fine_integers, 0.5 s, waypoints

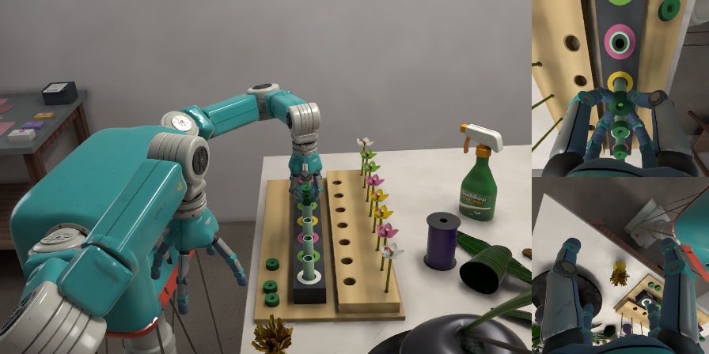R 271 -261 310, 0 0 -100, 0 100 0, 126, tips 0 -73 123, 72 0 123, 0 72 123, -72 0 123. L 361 296 137, -1 0 -100, -59 -80 0, 27, tips 0 21 123, 20 0 123, 0 -20 123, -20 0 122. Base. Camera 562 -931 869, -21 85 -47, 98 20 -7
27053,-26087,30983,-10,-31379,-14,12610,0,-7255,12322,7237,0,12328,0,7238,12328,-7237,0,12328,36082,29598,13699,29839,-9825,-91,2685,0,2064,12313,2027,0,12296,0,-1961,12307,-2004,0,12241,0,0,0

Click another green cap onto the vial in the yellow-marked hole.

27025,-26089,30987,-10,-31382,-13,12610,0,-7253,12323,7235,0,12329,0,7235,12329,-7235,0,12329,36138,29646,10610,29840,-9819,-94,1072,0,-455,10706,-1294,0,9989,-100,1664,9700,1208,0,10034,2,0,-1
